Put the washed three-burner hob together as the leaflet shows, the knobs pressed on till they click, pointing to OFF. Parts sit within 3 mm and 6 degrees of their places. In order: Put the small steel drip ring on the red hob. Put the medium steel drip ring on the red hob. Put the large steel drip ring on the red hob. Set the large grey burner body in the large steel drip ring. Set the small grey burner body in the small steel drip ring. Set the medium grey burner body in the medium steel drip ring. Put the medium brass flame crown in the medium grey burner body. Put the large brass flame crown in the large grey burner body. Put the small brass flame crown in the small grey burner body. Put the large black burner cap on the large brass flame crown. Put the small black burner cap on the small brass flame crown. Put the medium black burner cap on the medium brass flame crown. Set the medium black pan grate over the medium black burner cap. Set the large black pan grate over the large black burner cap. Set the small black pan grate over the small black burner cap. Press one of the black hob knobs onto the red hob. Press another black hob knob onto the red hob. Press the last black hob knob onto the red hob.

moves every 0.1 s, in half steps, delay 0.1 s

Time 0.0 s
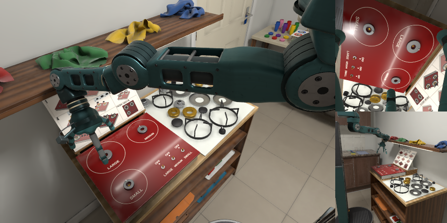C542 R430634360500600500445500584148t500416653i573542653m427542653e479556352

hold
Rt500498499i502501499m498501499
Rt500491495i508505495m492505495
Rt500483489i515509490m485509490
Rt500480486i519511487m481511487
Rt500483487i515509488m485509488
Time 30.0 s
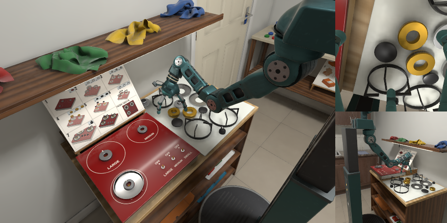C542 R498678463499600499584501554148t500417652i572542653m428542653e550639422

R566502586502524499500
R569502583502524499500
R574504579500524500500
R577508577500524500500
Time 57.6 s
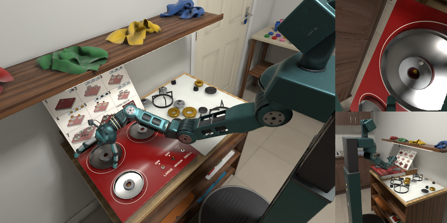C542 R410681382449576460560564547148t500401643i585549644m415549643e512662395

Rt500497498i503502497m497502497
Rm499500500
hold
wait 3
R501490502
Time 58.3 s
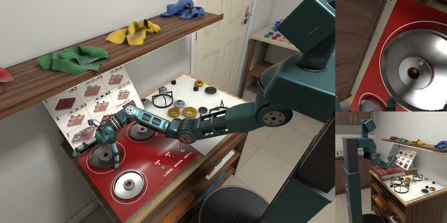C542 R410681382449577460560564547148t500398641i588551641m412551641e512662395

R503482503
R501476502
R503480500
R500486500
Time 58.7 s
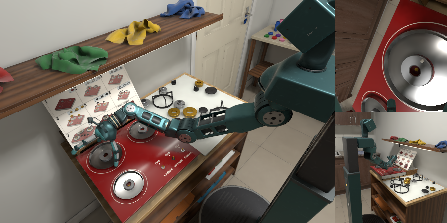C542 R411677382449577460560564547148t500398641i588551641m412551641e512661395

R500494500
hold
hold
R506490508500502500500t500506505i496498504m506497505
R514478520t500511508i491495508m511494508
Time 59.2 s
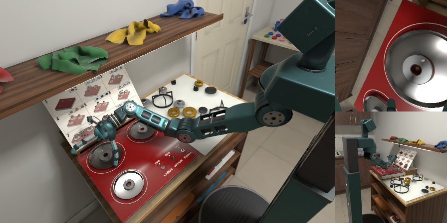C542 R411675383449577460560564547148t500399642i587550641m413550642e512661396

R520464533500504500500t500512508i491495508m512493509
R527456542500506500500t500511507i489494508m511493508
R538450555500508500500t500509505i488493506m510494505
R548448567500510497500t500507503i488493504m511494503
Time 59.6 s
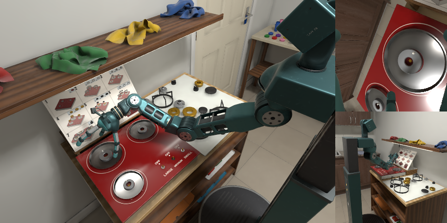C542 R418665393447577463563564544148t500415652i573542652m428542652e514662400

R554452575502512496500t500507501i490494502m510494501
R558458576503514495500t500506500i491495500m510494500
R562470578504518492500t500506500i490494500m509495500
R564478580504518492500t500506500i491495500m509495500
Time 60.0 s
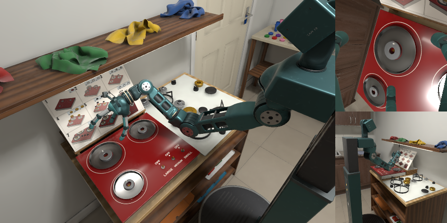C542 R428658407447579470569561539130t500422653i562536653m439535653e518663407

R565488581504520492500t500509500i490494500m509495500
R566496583504522489500t500509500i496498500m503498500
R566502580504522489500t500509500i496498500m503498500
R565504581504522489500t500508500i497498500m503499500
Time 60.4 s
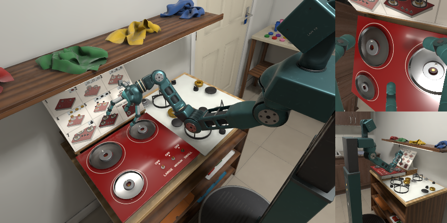C542 R442657424448583480578556529112t500433653i555532653m446531653e524665414

R563506583504524489500t500502500i499499500m501500500
R563508583501528489500t500501500i493496500m507496500
R562510584501530489500i499499500m501499500
R560512585501530489500t500504500
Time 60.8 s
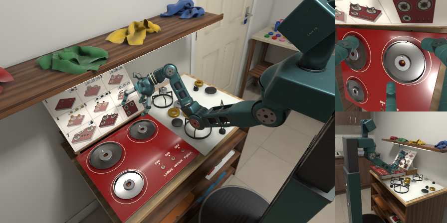C542 R455659442452587490586549514103t500436653i550529653m450529653e530667420

R557512588501530489500t500506500i495497500m505497500
R554514587500530490500t500502500i501501500m499501500
R551514590500530490500t500503500i497498500m503498500
R547516591497532490500t500500499i503502500m497502500
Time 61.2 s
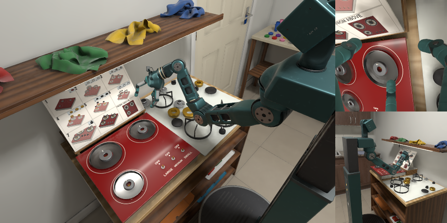C542 R468662463458591501590542492098t500441653i549528653m451528653e536666426

R535518593495534491500
R521520594495534491500t500499500
R497522596494534492500
R476528593492534494500
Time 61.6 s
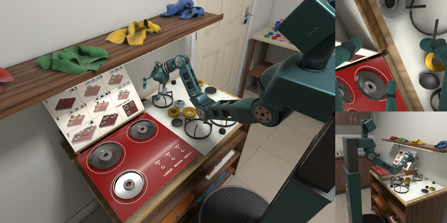C542 R471666483464593505588536468102t500440653i551529653m449529653e538662432

R451536582493530495500
R435542569499528498500
R425552554505526503500
R425560541514522507500
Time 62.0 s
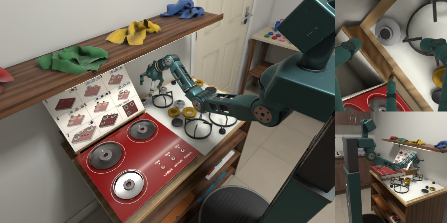C542 R460674496467594509581534453102t500440653i551529653m449529653e532652434

R432560528519518510500
R442554517520514512500
R455542509517510512500
R468530503513506510500
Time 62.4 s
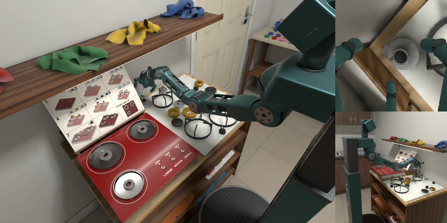C542 R448686501462589525573546449102t500440653i551529653m449529653e528653431

R484514500509504508500
R494506499
hold
hold
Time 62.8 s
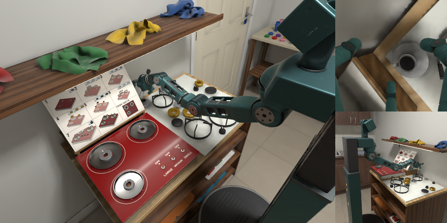C542 R446687501460587528571549450102t500440653i551529653m449529653e528655429

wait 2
R496502495500490497500
R496506493500482497500
R498518494502486499500
R500532497500494500500
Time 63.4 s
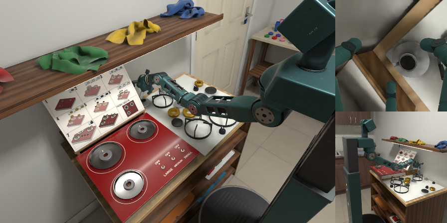C542 R446689500459587525576548456102t500440653i551529653m449529653e528654430

R499540498
R500538500
R500530500
R500520500
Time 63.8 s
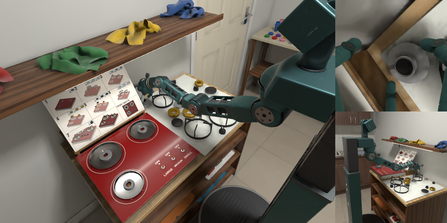C542 R446696500459588525576548456102t500440653i551529653m449529653e528655430

R500510500
R500504500
hold
hold
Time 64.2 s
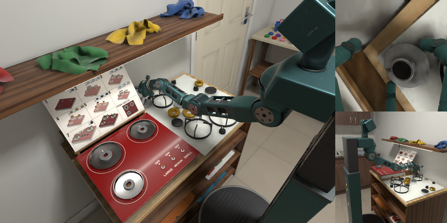C542 R446698500458588525576548456102t500440653i551529653m449529653e528655430

hold
R500502500t500507500i496497500m504498500
Rt500512500i491495500m509495500
Rt500512500i490494500m509495500
Rt500509500i495497500m510494500
